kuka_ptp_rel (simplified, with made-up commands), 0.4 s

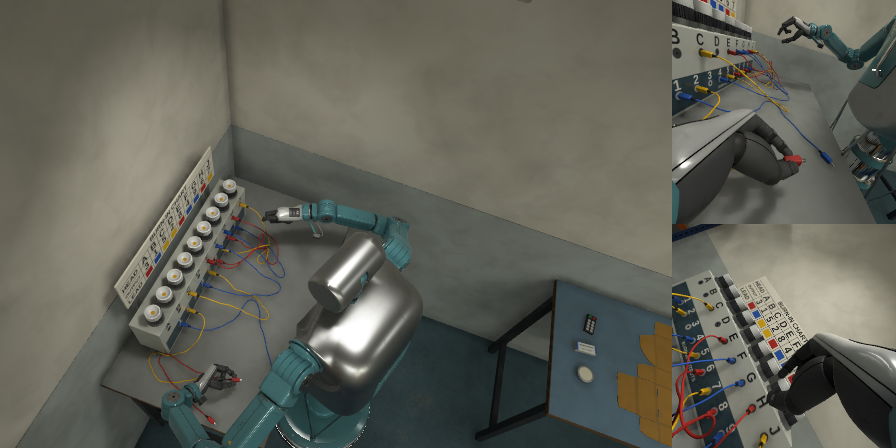R joints 22 49 -24 121 54 -27 -18, 518 -168 247, 65 29 -70, 39 66 64, 13, tips 15 27 124, 16 66 126, 6 44 74. L joints -7 65 -16 94 126 -74 -40, 241 300 74, -62 -54 -57, -68 73 6, 0, tips 15 -35 124, 17 -57 125, 6 -44 66. Torso joints 349. Base. Camera -124 552 1726, 25 -50 -83, -77 -62 14

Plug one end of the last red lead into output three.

L: PTP_REL {A1 -25.72, A2 6.15, A3 16.59, A4 18.25, A5 5.85, A6 30.95, A7 13.10}
L: GRIP(0.3)
L: SET_thumb({thumb_x 1.9, thumb_y -9.9, thumb_z -5.6})
L: SET_index({index_x 1.9, index_y 8.9, index_z -5.9})
L: SET_middle({middle_x 0.1, middle_y -1.1, middle_z -1.8})
